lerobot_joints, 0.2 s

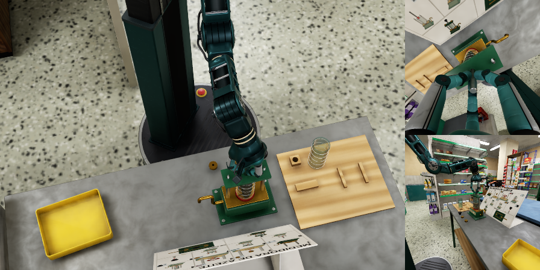R joints 59 26 81 23 -74 145, 371 -407 237, 0 0 -100, -91 41 0, 6, tips 0 -10 152, 11 6 152, -10 6 151. Torso joints 842. Base. Camera 599 -1050 1668, -23 42 -88, 90 42 -4
{"j1.pos": 59.1, "j2.pos": 26.0, "j3.pos": 81.0, "j4.pos": 22.7, "j5.pos": -74.1, "j6.pos": 145.1, "grip.pos": 4, "thumb_x.pos": 0.0, "thumb_y.pos": -10.3, "thumb_z.pos": 152.1, "index_x.pos": 10.8, "index_y.pos": 6.2, "index_z.pos": 151.8, "middle_x.pos": -9.6, "middle_y.pos": 5.5, "middle_z.pos": 151.5, "t1.pos": 842.2, "forward.pos": 0.0, "left.pos": 0.0, "turn_left.pos": 0.0}

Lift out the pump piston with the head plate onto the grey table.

{"j1.pos": 59.1, "j2.pos": 26.1, "j3.pos": 81.5, "j4.pos": 22.7, "j5.pos": -74.6, "j6.pos": 145.3, "grip.pos": 3, "thumb_x.pos": 0.0, "thumb_y.pos": 7.1, "thumb_z.pos": 141.4, "index_x.pos": -11.3, "index_y.pos": -7.2, "index_z.pos": 136.2, "middle_x.pos": 10.7, "middle_y.pos": -6.1, "middle_z.pos": 137.1, "t1.pos": 842.3, "forward.pos": 0.0, "left.pos": 0.0, "turn_left.pos": 0.0}
